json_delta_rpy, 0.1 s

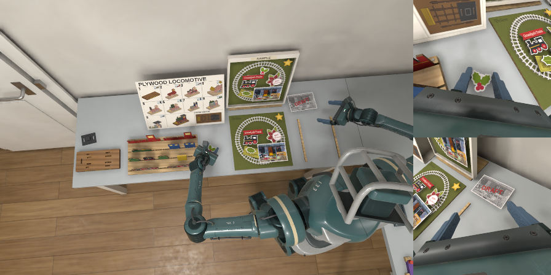R 441 -264 122, 59 40 -71, 57 -82 1, 107. L 481 332 28, 47 -53 -71, -75 -66 0, 45. Base. Camera 142 474 1398, 28 -9 -96, -34 -94 -1

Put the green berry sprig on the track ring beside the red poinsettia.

{"left": {"position": {"x": 1.4, "y": -15.2, "z": 13.6}, "rotation": {"roll": 0.0, "pitch": -0.1, "yaw": 0.8}, "grip": 0.36}}
